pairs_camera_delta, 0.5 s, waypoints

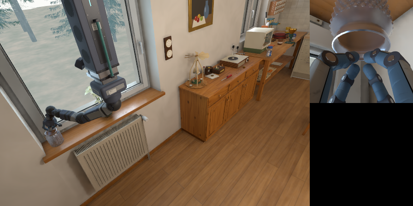R -934 230 1497, -41 69 59, -77 8 -63, 15, tips 0 -16 147, 15 0 147, 0 15 147, -15 0 146. Base. Camera 1073, -12 -83 -55

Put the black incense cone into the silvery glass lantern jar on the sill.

position x=+28 y=-18 z=-20 rotation rx=+0.5 ry=-1.1 rz=+1.2 grip=+39 thumb thumb_x=+0 thumb_y=-21 thumb_z=+0 index index_x=+21 index_y=+0 index_z=+0 middle middle_x=+0 middle_y=+22 middle_z=+0 ring ring_x=-22 ring_y=+0 ring_z=+0
